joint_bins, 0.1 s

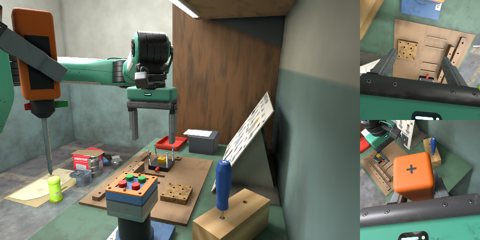R joints 120 74 -98 127 -84 51 -163, 537 -241 375, 59 52 -62, 66 -75 0, 42. L joints 86 14 -76 83 85 -101 -34, 625 -5 206, 0 -2 -100, -98 20 -1, 87. Torso joints 642. Base. Camera 736 -549 387, -8 97 -24, 100 8 1

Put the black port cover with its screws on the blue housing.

128 128 128 128 128 128 128 74 126 138 130 135 128 128 124 203 128 128 128 128
